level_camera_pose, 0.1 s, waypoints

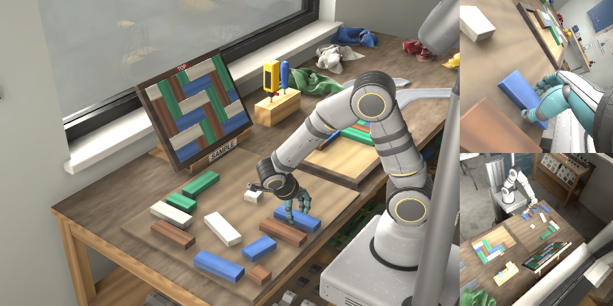R 149 929 1195, 11 99 -8, 61 0 79, 43, tips 13 11 105, 17 67 106, 4 67 105. Base. Camera 959, -2 52 85, 100 3 0
R537732549511599492561500579043t500500500i500500500m500500500 B500500500

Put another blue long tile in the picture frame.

R537733549511599492561499579040t500504500i500498500m500499500
